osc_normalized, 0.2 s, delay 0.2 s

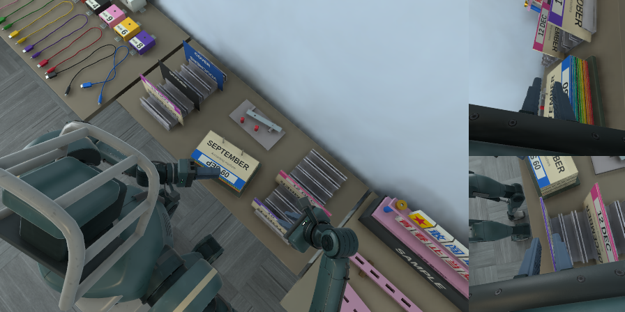R 365 -264 947, 0 50 -86, 100 0 0, 20. L 337 -16 872, 74 -64 -21, -25 3 -97, 20. Base. Camera 161 -211 1807, 26 20 -95, 69 -72 4

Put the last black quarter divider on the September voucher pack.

[0.000, 0.000, 0.000, 0.000, 0.000, 0.000, 0.64, 0.146, 0.036, 0.128, 0.023, 0.224, 0.026, 0.64, 0.000, 0.000, 0.000]
